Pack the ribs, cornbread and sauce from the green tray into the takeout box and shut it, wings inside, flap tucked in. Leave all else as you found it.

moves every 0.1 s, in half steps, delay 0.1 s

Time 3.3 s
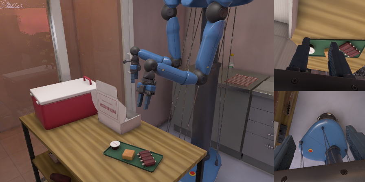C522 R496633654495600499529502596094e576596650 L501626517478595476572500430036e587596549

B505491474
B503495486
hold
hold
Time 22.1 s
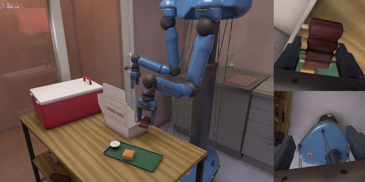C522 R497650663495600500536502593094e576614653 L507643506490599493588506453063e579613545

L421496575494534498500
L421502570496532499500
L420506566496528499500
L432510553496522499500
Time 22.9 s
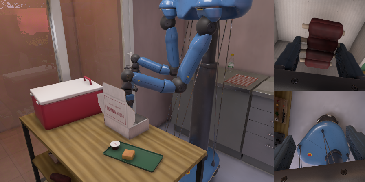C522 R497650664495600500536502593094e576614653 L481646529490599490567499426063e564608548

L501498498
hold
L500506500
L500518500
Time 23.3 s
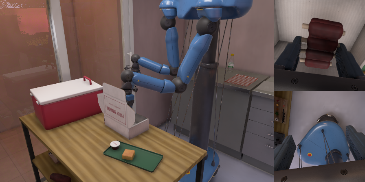C522 R497650663495600500536502593094e576614653 L481646529489599490567500426063e564608548

L500536500
L500558500
L500566500
L502560501
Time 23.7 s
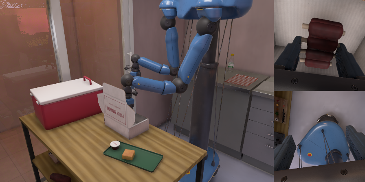C522 R497650663495600500536502593094e576614653 L481656529490599491567500426063e565609549

L502546501500500500512
L502530501
L500514500
hold
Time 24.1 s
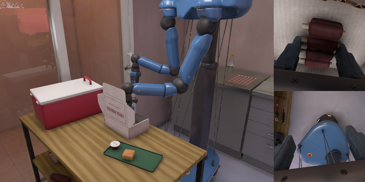C522 R497650663495600500536502593094e576614653 L481665529490599491567500426067e566609549

hold
hold
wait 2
L500484500
L500464500
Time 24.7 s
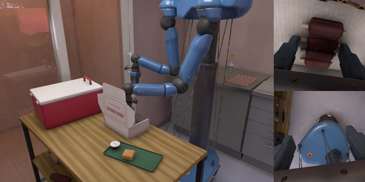C522 R497650663495600500536502593094e576614653 L481665529490599491567500426075e566609549

L502436499500498500500
L507416496502492501500
L525420478505472504500
L545440461509450505500
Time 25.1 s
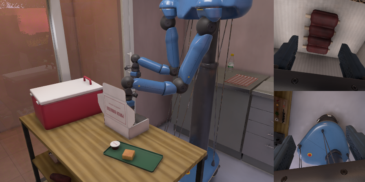C522 R497650664495600500536502593094e576614653 L482650528489599491571501430075e566609548

L560462451511440505500
L567480445510436507493
L569494437511436505500
L568500433513438506500
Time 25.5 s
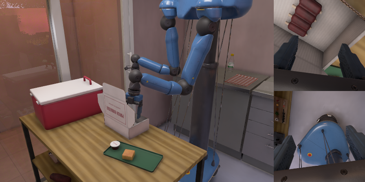C522 R497650663495600500536502593094e576614653 L496643517488599494595510469075e575612546

L568506426513440506500
L565512421513440504500
L554512416515442505500
L539510409515442505500
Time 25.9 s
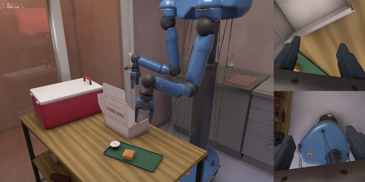C522 R497650664495600500536502593094e576614653 L510644500485599498598515517068e582613542

L512500410515440505500
L484490414517440505500
L461484422518438503500
L445482432516438501500
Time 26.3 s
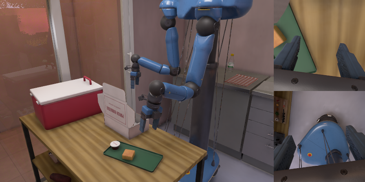C522 R497650664495600500536502593094e576614653 L512644483481598503582514555068e578610534

L435488437516438501500
L432500440516440501500
L440526442513448500500
L449546447508460500500
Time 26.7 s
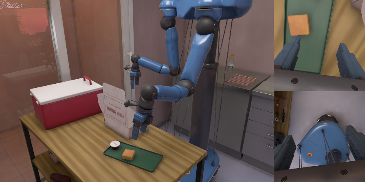C522 R497650664495600500536502593094e576614653 L497643467478597508543503590068e563599518

L467546463504476501500
L485534479
L497520491
hold
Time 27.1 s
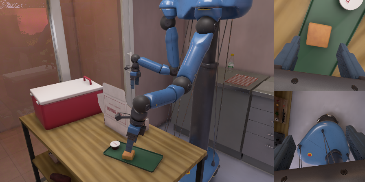C522 R497650663495600500536502593094e576614653 L491652459477597508529499596068e560595513

L499498502500500500500
hold
L500502500499500502500
L498512499502500509500
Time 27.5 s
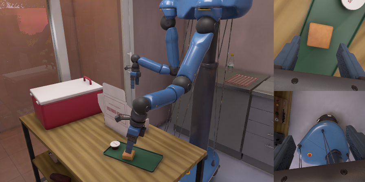C522 R497650664495600500536502593094e576614653 L491652459477597508529499596068e560595513

L496522501504500516500
L494534505506500516500
L492540506505500512486
L489534503502500507500
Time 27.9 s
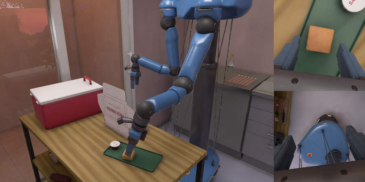C522 R497650663495600500536502593094e576614653 L490658460467594510529500596068e562596513

L489522503
L493510502
L499504502
L500506500
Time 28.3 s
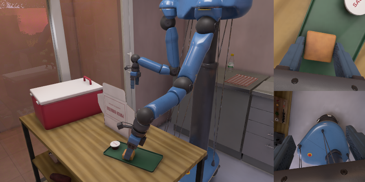C522 R497650663495600500536502593094e576614653 L488662460466593511529500596054e561596513

L500512500
hold
L500502500
hold
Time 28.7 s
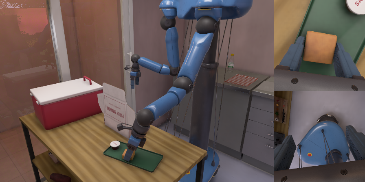C522 R497650663495600500536502593094e576614653 L488664460466593511529500596054e561595512

hold
L500500500500500500497
L500500500500500500496
hold
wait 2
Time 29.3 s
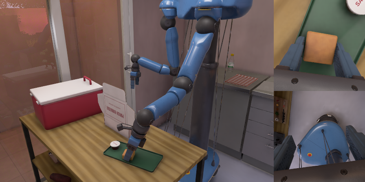C522 R497650663495600500536502593094e576614653 L488664460466593511529500596050e561595512

L500498500500500500497
hold
hold
hold
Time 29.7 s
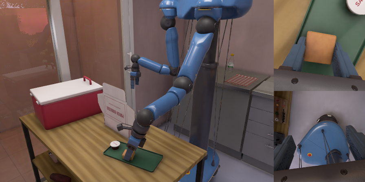C522 R497650663495600500536502593094e576614653 L488664460466593511529500596048e561595512

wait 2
L500500500500500500497
L500500500500500500496
L499498502500500500509
hold
L500500500500500500497
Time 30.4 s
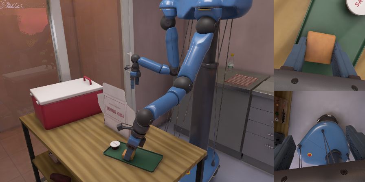C522 R497650663495600500536502593094e576614653 L488664460466593511529500596045e561595512

hold
hold
hold
hold
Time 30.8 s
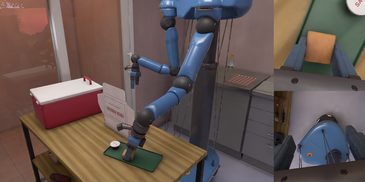C522 R497650664495600500536502593094e576614653 L488664460466593511529500596045e561595512

hold
hold
hold
L502500501
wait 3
L500486500
L503470505
